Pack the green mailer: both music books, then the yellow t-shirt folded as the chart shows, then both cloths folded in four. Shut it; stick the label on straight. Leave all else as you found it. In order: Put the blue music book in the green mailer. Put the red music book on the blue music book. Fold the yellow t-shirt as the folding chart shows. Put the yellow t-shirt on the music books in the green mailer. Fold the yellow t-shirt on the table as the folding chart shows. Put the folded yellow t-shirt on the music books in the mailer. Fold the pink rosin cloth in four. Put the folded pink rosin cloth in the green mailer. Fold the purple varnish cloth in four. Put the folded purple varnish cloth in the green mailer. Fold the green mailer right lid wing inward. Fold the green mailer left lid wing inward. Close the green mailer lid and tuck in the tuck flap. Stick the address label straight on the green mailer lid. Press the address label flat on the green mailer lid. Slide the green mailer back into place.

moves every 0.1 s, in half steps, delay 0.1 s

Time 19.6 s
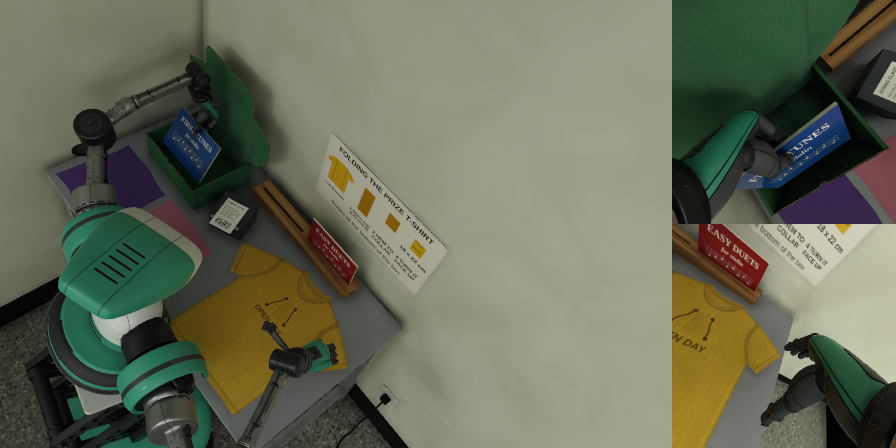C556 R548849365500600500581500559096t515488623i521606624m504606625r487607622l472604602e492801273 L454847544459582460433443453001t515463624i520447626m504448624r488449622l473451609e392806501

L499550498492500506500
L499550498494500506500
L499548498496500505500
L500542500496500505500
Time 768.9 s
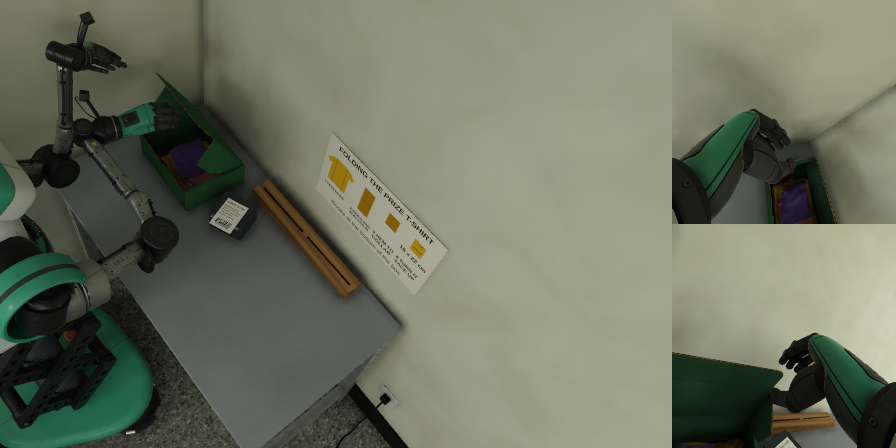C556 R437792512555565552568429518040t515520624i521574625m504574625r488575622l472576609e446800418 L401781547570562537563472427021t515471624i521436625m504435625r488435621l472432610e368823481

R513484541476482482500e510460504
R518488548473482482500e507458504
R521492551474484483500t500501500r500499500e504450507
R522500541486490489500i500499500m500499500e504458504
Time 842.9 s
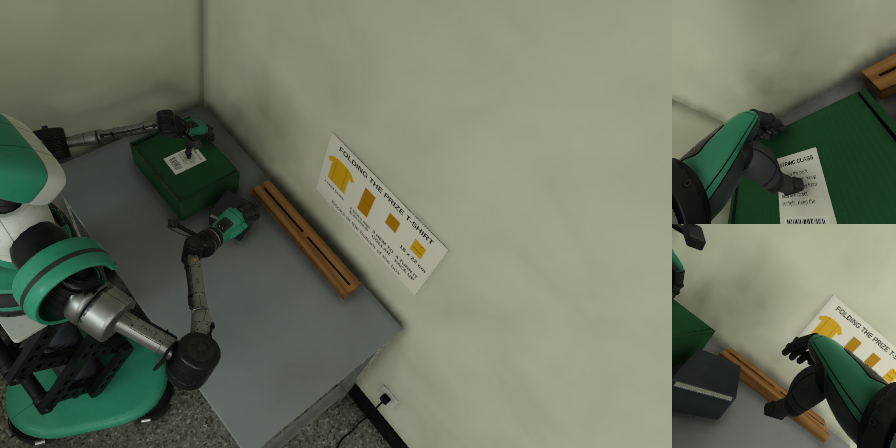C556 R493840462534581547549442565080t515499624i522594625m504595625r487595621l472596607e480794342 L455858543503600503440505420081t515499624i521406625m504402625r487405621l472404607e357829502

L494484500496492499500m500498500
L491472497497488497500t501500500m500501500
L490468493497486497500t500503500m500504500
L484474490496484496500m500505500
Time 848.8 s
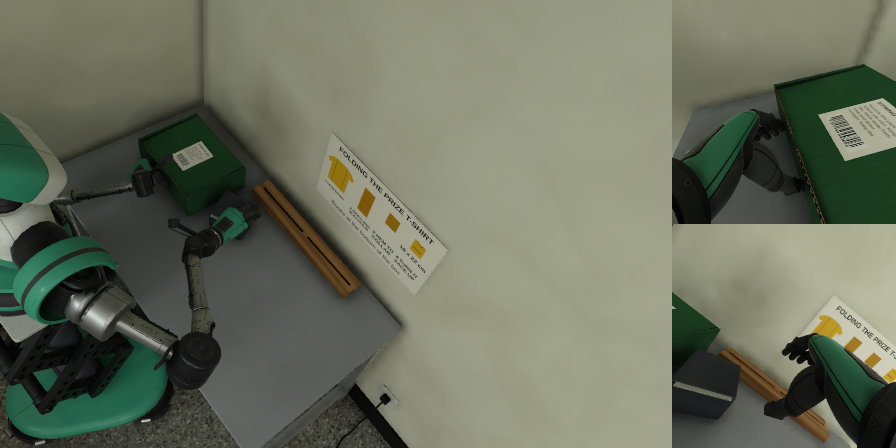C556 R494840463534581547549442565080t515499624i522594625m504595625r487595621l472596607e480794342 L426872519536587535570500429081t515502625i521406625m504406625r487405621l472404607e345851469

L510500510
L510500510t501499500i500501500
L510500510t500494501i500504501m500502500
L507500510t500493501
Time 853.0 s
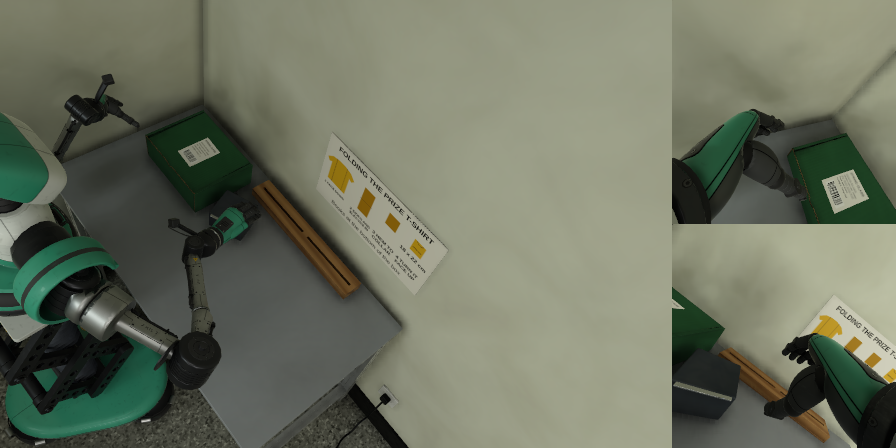C556 R494840463534581547549442565080t515499624i522594625m504595625r487595621l472596607e480794342 L404820533562573530562479424096t515510624i521397625m504396626r487395622l472397603e345849476

hold
hold
hold
hold
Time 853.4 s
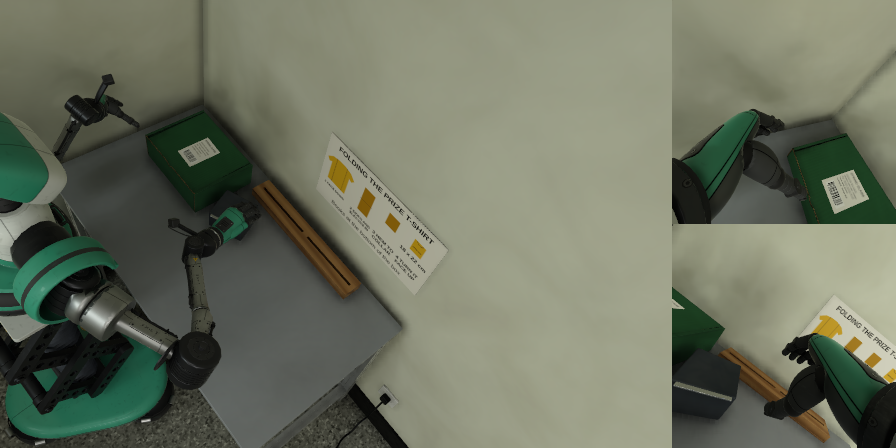C556 R494840463534581547549442565080t515499624i522594625m504595625r487595621l472596607e480794342 L404820533562573530562479424096t515510624i521397625m504396626r487395622l472397603e345849476

hold
hold
hold
hold
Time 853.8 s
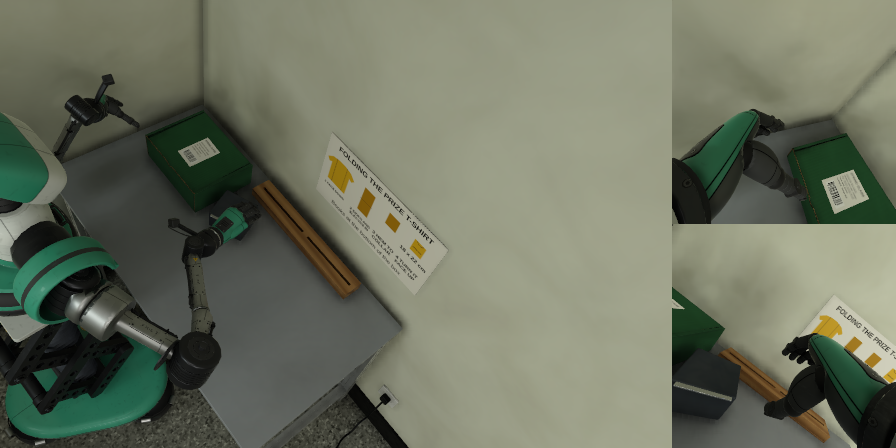C556 R494840463534581547549442565080t515499624i522594625m504595625r487595621l472596607e480794342 L404820533562573530562479424096t515510624i521397625m504396626r487395622l472397603e345849476

done
